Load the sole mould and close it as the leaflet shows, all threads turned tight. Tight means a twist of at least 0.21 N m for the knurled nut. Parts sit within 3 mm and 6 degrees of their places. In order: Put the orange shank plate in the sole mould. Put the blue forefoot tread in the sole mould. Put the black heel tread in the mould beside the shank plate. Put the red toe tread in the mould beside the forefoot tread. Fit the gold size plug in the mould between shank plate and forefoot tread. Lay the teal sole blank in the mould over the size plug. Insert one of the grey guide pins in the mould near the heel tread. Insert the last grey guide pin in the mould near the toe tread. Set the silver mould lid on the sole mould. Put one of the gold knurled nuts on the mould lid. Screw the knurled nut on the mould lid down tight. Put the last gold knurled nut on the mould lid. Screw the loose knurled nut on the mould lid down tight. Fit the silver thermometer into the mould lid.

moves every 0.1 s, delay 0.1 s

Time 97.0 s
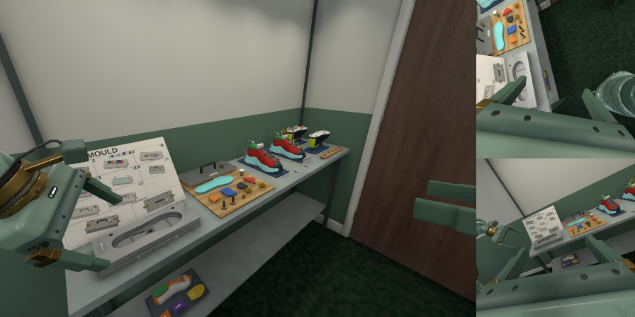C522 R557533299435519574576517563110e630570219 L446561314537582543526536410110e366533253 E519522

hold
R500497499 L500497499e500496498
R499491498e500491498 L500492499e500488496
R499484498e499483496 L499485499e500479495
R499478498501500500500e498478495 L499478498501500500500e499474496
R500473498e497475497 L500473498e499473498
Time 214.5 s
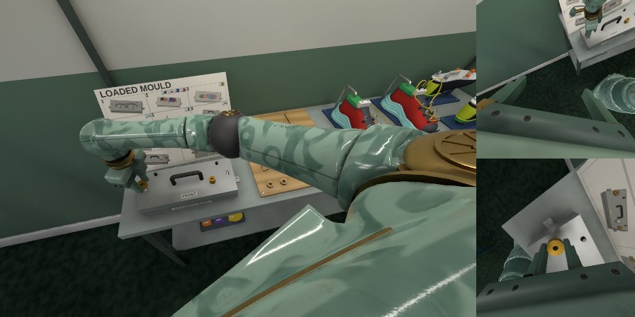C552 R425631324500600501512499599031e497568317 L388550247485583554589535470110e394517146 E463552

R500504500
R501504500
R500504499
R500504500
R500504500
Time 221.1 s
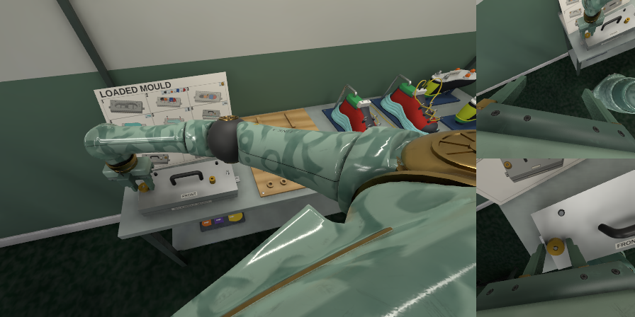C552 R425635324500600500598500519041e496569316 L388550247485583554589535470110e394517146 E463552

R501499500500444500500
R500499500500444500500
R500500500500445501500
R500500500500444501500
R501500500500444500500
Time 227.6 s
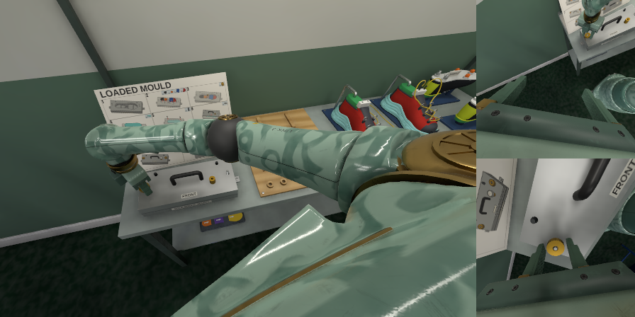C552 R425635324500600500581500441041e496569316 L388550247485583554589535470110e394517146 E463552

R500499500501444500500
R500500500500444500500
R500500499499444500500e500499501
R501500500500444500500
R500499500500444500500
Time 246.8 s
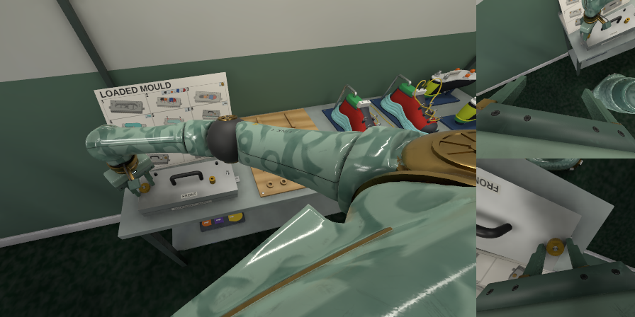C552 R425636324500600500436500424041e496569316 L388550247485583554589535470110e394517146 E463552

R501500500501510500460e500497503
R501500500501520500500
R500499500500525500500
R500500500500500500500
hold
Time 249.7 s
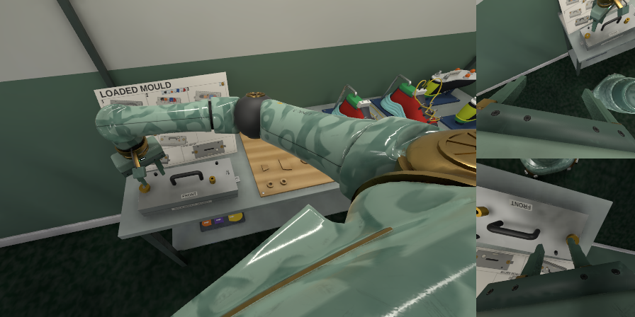C552 R439622327499600502425500434046e513565331 L388550247485583555589535470110e394517146 E463552

R564500509499489499500
R564500510500488499500
R564501510500488499500
R564500510499488499500
R564500510499488499500
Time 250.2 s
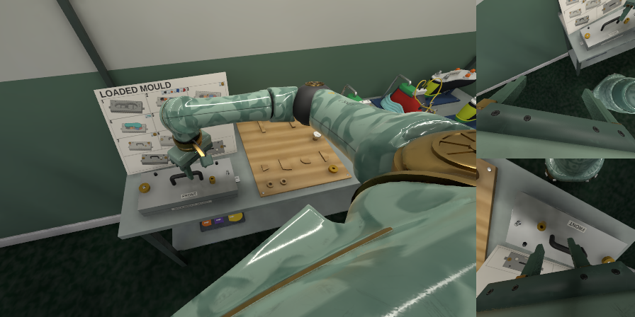C552 R472622332499600502440501420046e545565340 L388550247485582555589535470110e394517146 E463552

R564500510500487499500
R565500510500486499500
R564501510500487499500
R564500511500487499500
R563500510500487499500
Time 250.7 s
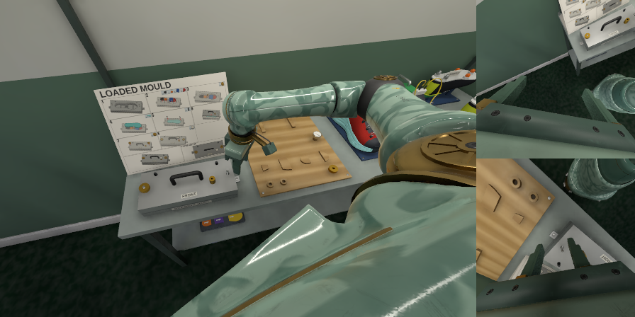C552 R509622338499600501462501408046e584557334 L388550247485582555589535470110e394517146 E463552

R563500510499487499500
R563500510499487499500
R563500510500487499500
R563499510500488499500
R562499510500488500500
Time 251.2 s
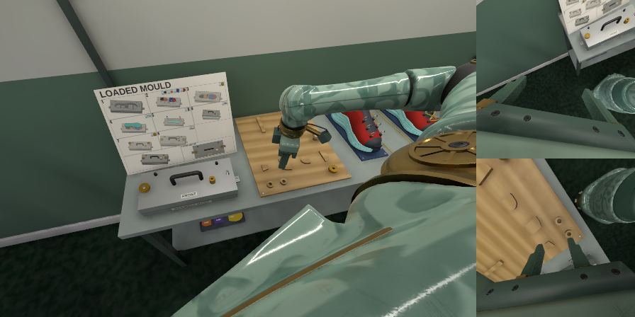C552 R539622343500600500483500402046e604543322 L388550247485583555589535470110e394517146 E463552

R563500510500489500500
R563500510500489499500
R561503510500490499500e513479476
R558509509500491500500
R543521507500492500500
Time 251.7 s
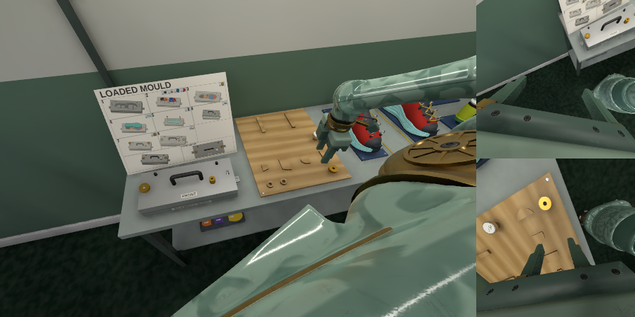C552 R575623349500600500503500400046e616525305 L388550247485583555589535470110e394517146 E463552

R527531504500493499500
R512530502
R503522501
R499510500
R500503499
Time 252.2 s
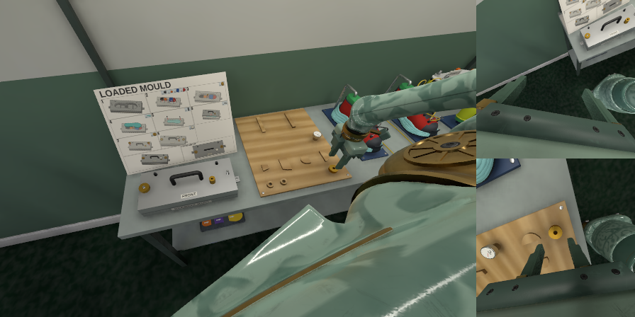C552 R585635350500600499511499401046e614529308 L388550247485583554589535470110e394517146 E463552

hold
hold
R504506500
R508513500
R508519500
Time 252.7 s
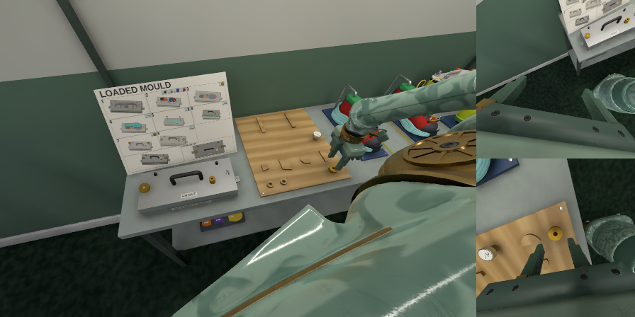C552 R586638350501600500511499401046e614531310 L388550247485583554589535470110e394517146 E463552

R506520500
R503517500
R501512499
R500506499500499500500
hold
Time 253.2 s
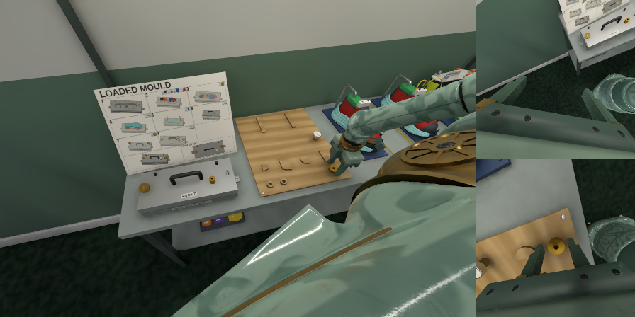C552 R588646350501600499511499401046e612534312 L388550247485583554589535470110e394517146 E463552

hold
R500499500500500500460
R500499500500500500460
R500500500500500500469
hold
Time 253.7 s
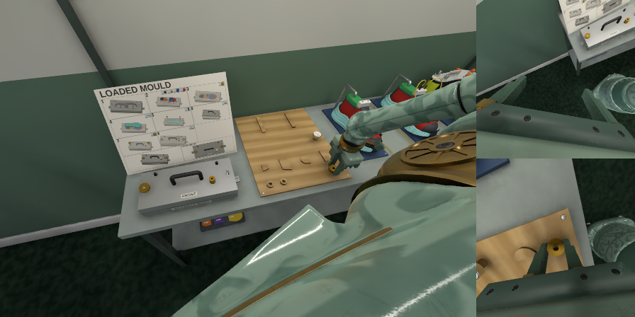C552 R588646350501600499512499401031e612535312 L388550247485583554589536470110e394517146 E463552

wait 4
R500486500500497500500
R500471500501492500500
R494461499500481500500
R485460498500471500500
R475469498500466500500e504494492
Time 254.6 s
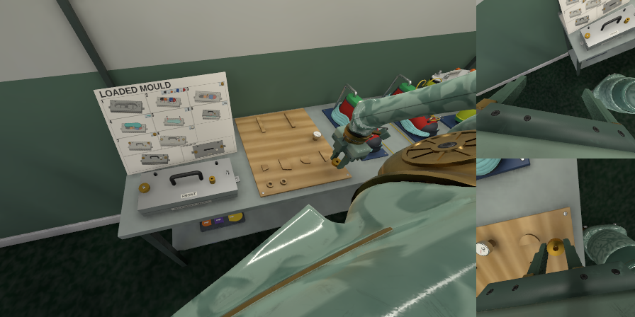C552 R586634350501600500531500405031e614529308 L388550247485583555589536470110e394517146 E463552

R468480498499466500500
R466490497499466500500
R466497497500466500500
R466500497500465500500
R467500496500466500500
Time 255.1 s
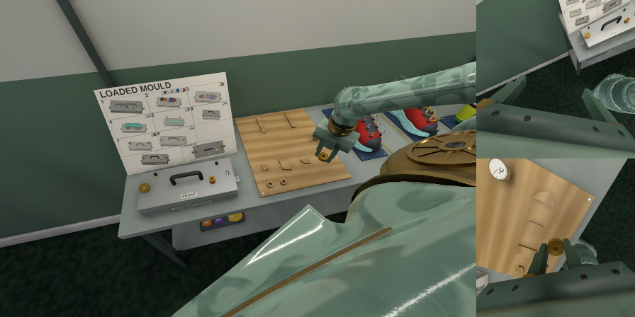C552 R569627349501600500581500442031e614530309 L388550247485583554589536470110e394517146 E463552

R468500497500467500500
R469500497500466501500
R469500497500466501500
R469500497500466500500
R469500497500466500500
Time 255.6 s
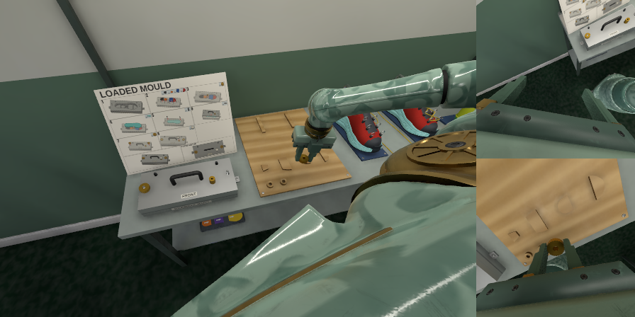C552 R551627347500600501600500508031e608539317 L388550247485583554589536470110e394517146 E463552

R470500497500466500500
R469499497500466500500
R468499496500466500500
R467500497500466500500
R467500497500466500500
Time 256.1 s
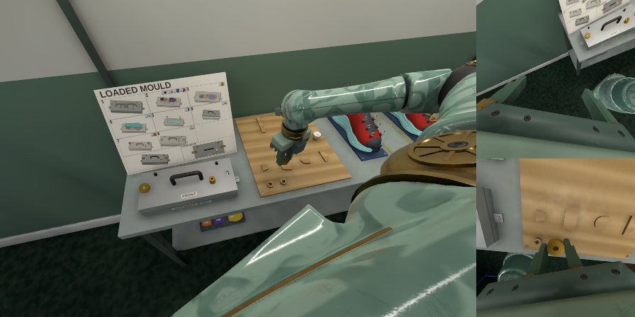C552 R536627346500600501580499560031e602546323 L388550247485583554589536470110e394517146 E463552

R466500497500466500500e476515516
R465500496500466500500
R462499496500466500500
R460500496500467501500
R461500496500470501500
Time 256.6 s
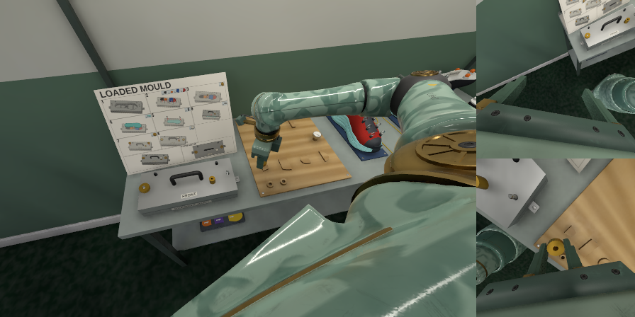C552 R515627344500600500523500597031e585557333 L388550247485583554589536470110e394517146 E463552

R464500496500475500500
R471499497500485500500
R479499498500494500500
R489499499
hold
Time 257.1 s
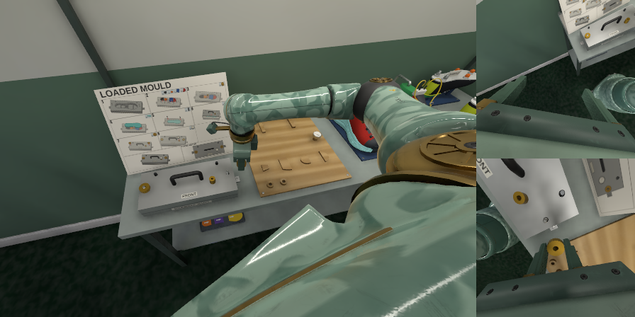C552 R502627343500600500499500600031e573562337 L388550247485583554589535470110e394517146 E463552

R501500499500500501500
hold
hold
R491499498
R481499495
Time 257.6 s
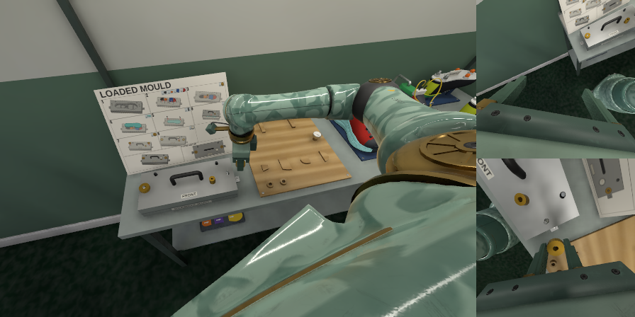C552 R501627342499600500499500600031e574562337 L388550247485583554589535470110e394517146 E463552

R475500494
R475502493
R483505496
R493508498
R499506499
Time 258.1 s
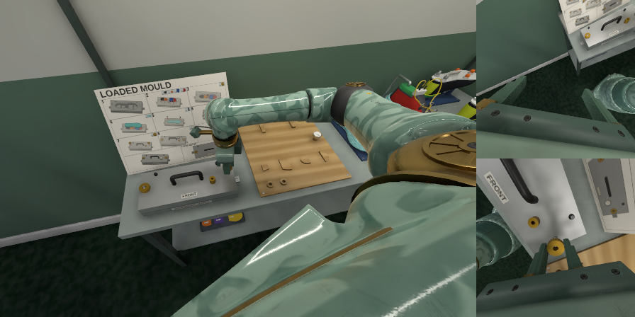C552 R491630340500600500499500600031e563566338 L388550247485583554589535470110e394517146 E463552

hold
hold
R501500500
R501502500
R500503500
R500504500
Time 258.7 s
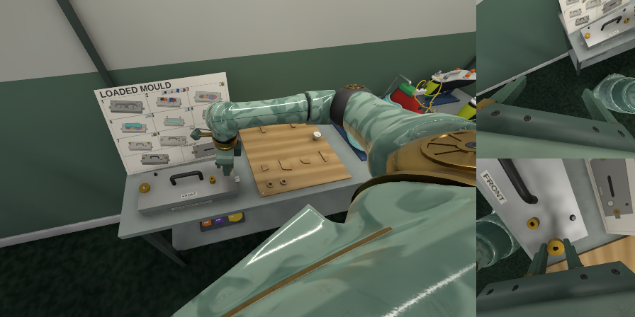C552 R491631340499600500499500600031e563566338 L388550247485583554589535470110e394517146 E463552

R500504500
R500504499
R500504499
R500505500
R500504500
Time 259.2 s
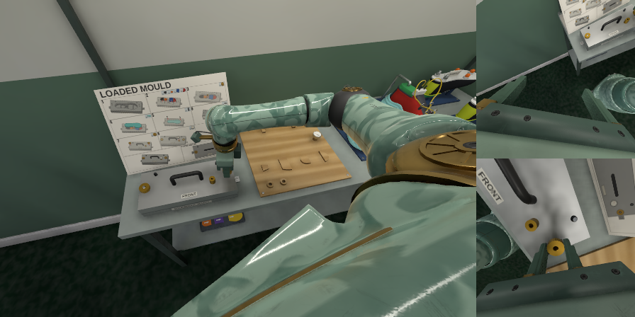C552 R491634340499600500499500600031e563568338 L388550247485583554589535470110e394517146 E463552

R500504500
R501504500
R500499500
hold
hold
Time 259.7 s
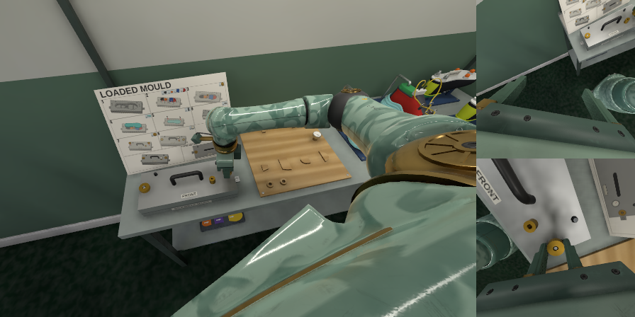C552 R491635340499600500499500600031e563568337 L388550247485583554589535470110e394517146 E463552

hold
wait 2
R500499500500523500500
R500499500500546500500
R500500499500556500500
R500500499500556500500
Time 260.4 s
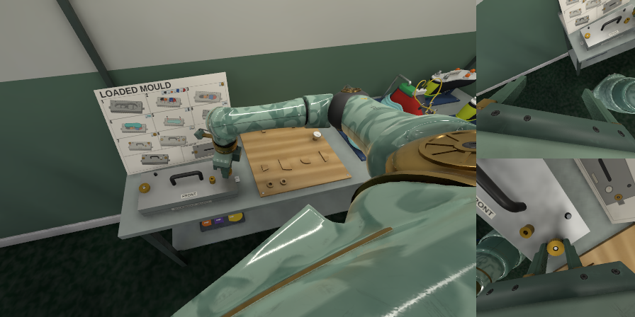C552 R491635340499600501530500595031e563568337 L388550247485583554589535470110e394517146 E463552

R500500499500556500500
R500500499500557500500
R500500499499558501500
R500500499499557501500
R499499499500557500500
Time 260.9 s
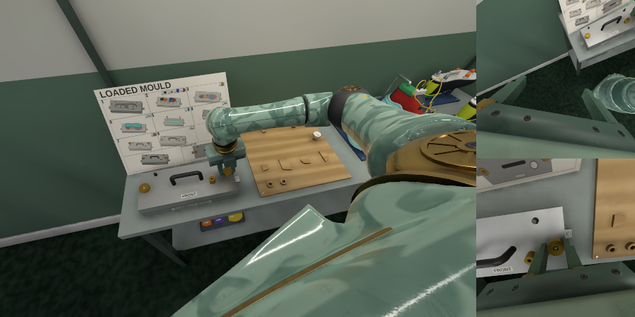C552 R491635340500600501598500522031e562567338 L388550247485583554589536470110e394517146 E463552

R499499499500557500500
R499499499500557501500
R499500499499557501500
R499500499499557501500
R499499499500555501500
